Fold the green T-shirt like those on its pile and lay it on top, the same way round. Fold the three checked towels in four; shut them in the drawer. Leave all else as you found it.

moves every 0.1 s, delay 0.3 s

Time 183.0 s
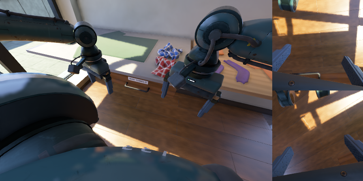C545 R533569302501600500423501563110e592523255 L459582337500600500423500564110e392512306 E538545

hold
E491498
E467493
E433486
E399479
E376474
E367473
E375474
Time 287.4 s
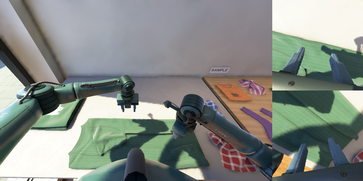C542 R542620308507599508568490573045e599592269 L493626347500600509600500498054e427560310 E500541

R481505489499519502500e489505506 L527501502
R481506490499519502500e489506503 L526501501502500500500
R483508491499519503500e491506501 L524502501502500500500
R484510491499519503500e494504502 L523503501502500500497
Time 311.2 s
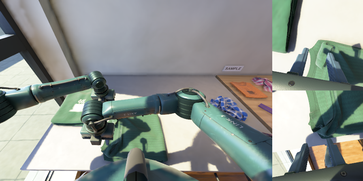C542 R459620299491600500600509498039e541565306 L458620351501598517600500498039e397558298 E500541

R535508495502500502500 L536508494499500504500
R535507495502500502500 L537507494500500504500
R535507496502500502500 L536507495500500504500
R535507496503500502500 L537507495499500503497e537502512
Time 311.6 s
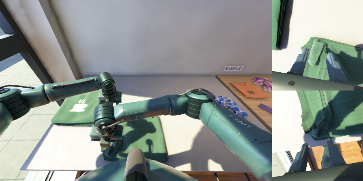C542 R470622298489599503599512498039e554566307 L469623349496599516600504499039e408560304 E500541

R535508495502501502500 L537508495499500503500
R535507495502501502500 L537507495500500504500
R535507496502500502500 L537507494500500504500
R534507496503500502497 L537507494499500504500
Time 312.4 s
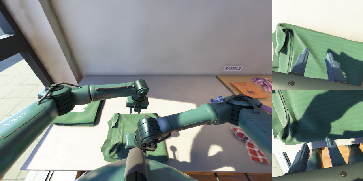C542 R498628294482598510598518498037e582568300 L498628344486598515599515499036e436563310 E500541

R520504498502500501500e522495487 L521504496500500502500
R514503498 L514503497500500502500
R507501499 L507502499
hold
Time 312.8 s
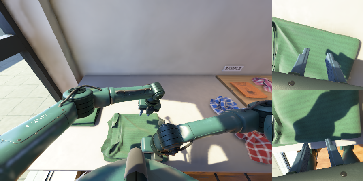C542 R512631292480597514598520498036e599566291 L513631342480597514598520499036e456564307 E500541

hold
L500500500
hold
B502496500
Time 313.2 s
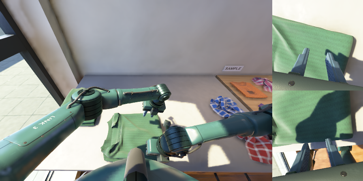C542 R515632291479597514598521498036e601566289 L516632342479597514598521499036e458564307 E500541

B505488500
R501501501 B507479500
R502501501 B509473500
B510471500
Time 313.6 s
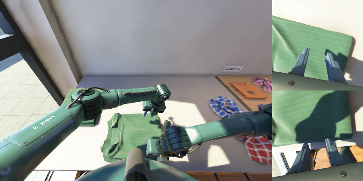C542 R515631292480597514598521498036e601566290 L516632342479597514598521499036e459564307 E500541

B510473500
B508478500
B505486500
hold
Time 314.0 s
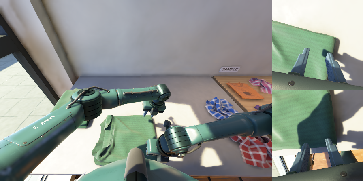C542 R515632292480597514598521498036e599566289 L516632342479597514598521499036e457564306 E500541

hold
hold
hold
hold
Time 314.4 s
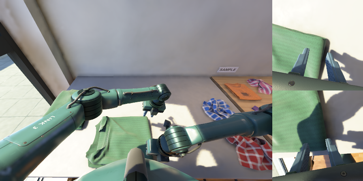C542 R515632292479597514598521498036e600566289 L516632342479597514598521499036e458564307 E500541

hold
hold
R502504498 L501504498
R504509497 L502510496
R505516496 L502516495
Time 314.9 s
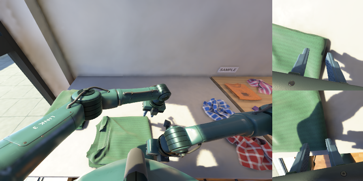C542 R515632292480597514598521498036e601566289 L516632342479597514598521499036e458564307 E500541

R505520496500500500503 L502519496
R504522497 L501522496
R501521498 L500522498
R498519500 L498520500
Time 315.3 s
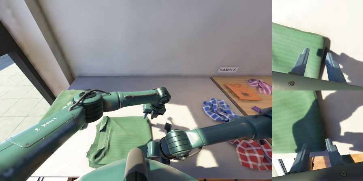C542 R517638290480597514598521498038e602569287 L517637340479597514598521499036e460567305 E500541

R497517501e494507501 L496517502
R497513502e494504502 L496513501
R497509502 L497509501
hold
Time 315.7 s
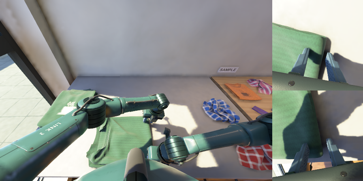C542 R517645290480597514598521498039e601572286 L516645340479597514598521499036e461571303 E500541

L500502501
hold
hold
hold
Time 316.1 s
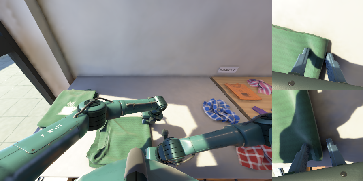C542 R516648290480597514598521498039e599574286 L515648340479597514598521499036e461573303 E500541

hold
R500501500 L500501500
R500502500 L499502500
R499503500
hold
R499502501 L500502500
R500502501
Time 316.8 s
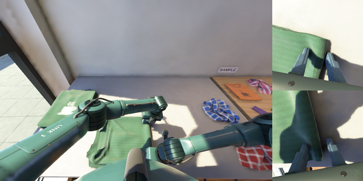C542 R516649290480597514598521498039e599574286 L515649340479597514598521499036e461573302 E500541

L500502500
hold
R500502500 L500502501
R500502500500500500494 L500502501500501499496
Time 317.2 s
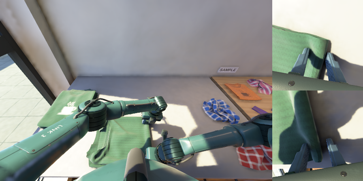C542 R515649291480597514598521498039e599574286 L515649340479597514598521499036e461573302 E500541

hold
L499501500500500500500
R500502500 L500502500
R500502500500500500495 L500502501500500500495
hold
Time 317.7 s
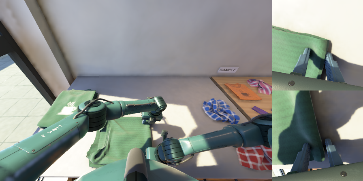C542 R515650291479597514598521498033e599574286 L515650340480597514598521498032e461573302 E500541

R500502501 L500502500
hold
R500501500500500499495 L500502501500500500495
hold
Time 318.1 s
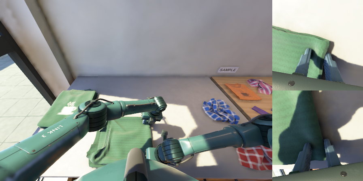C542 R515650291479597514598521498028e599575286 L515650340479597514598521498028e461573302 E500541

R501502501
R501503501 L500503500
R501502500500500500494 L500502500500500499494
R501502500
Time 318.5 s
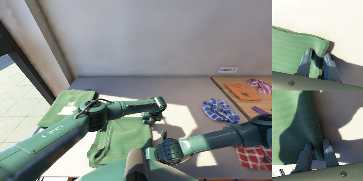C542 R515650291480597515598521498023e599575286 L515650340479597514598521498024e462573302 E500541

R501503501500500499495 L500503500500500499493
hold
R501503501499501499494 L500503500500500500494
hold
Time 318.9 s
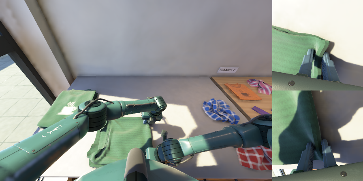C542 R515650291479597515598521499016e599575286 L515649340480597515598521498015e461573302 E500541

R502503500500500499494 L501503499499500500494
hold
R501503500500500500495 L501503499500500499495
R501503500499500500495 L501503500500500499495
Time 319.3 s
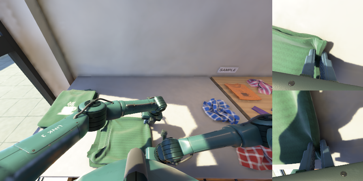C542 R515650291479597514598521498010e599575286 L515649341479597515598521498010e461573303 E500541

L501503500
R501503500500500499500
hold
L501502500
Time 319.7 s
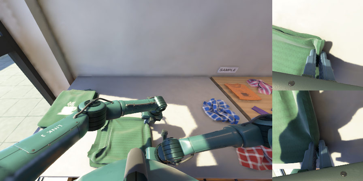C542 R515650291479597514598522498008e599575286 L515649341479597515598521498009e461573303 E500541

hold
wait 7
R498496499 L498497500
R494488499499500499500 L495490500
R487479500499500499500 L490481500500500499500
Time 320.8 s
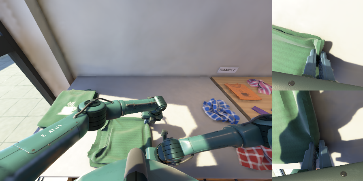C542 R515650291479597515598521498008e599575286 L515649340479597515598521498008e461573303 E500541

R483472500500500498500 L486474500500500498500
R481469500500499498500 L482470500500499498500
R481470500500498497500e477489521 L480470500499498498500
R480470501500498497500 L478470501499498497500
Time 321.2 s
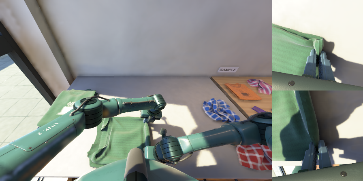C542 R511643291480597514598520498007e595573290 L512643340480597515598520498008e453570306 E500541

R480470501500498497500 L477470501500498497500
R480471500500498497500 L476470500500498498500
R481472500501498497500 L476470500500498498500
R481472501501498498500 L477471501500498498500
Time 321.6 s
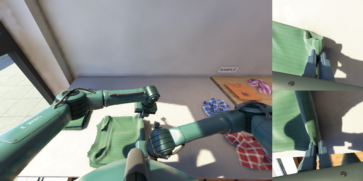C542 R503630291484598514599516500007e585569298 L503630340484598514599516500008e439565309 E500541

R481471502501497498500 L477471501501497498500
R481471501501496498500 L477471501501497498500e474484499
R481471501501496498500 L477470501501496498500
R480471502501496498500 L477470501501496498500
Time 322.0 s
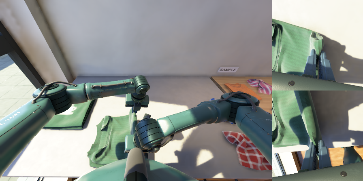C542 R495618291487598514599513503007e574564304 L494618341487598514599512503008e427559310 E500541

R480471502501496498500 L476471501501496498500
R481471502501496498500 L476471502501496498500
R482471503501496498500 L477471501501496499500
R483471503502496498500 L477471501501496499500
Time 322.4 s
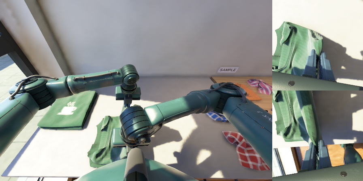C542 R487605292489598515599509509007e563557308 L484605341490598515599509509008e416553309 E500541

R486471503502496498500 L477471501501496498500
R489471503502496498500e487474503 L477470501501496497500
R492470504501495498500e490463502 L477470501501495498500
R494468505502492497500e492463500 L477468501502492497500
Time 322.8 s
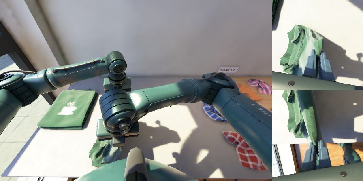C542 R480593293491598516599506515007e554550310 L474593342491598516599507515008e407548306 E500541

R495466505502489495500e492462498 L476466500502489496500
R496466506503488495500e494461496 L475466500502488495500e480479486
R496464508503488495500e496459493 L475465501503488495500e478475486
R497465510503488495500e497461492 L477465501503488495500e482480485
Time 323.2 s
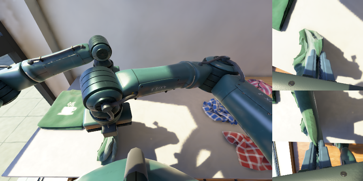C542 R477582294493598518597503522007e551539311 L465582342494598518598502522008e401545303 E500541

R498468510502488495500e497469492 L478467500502488495500
R498472511502488495500e498474492 L479471501502488495500
R499475513503488495500e499475491 L481475501503488495500e487488487
R500480514504488495500e500481493 L485481501503487495500e488486487
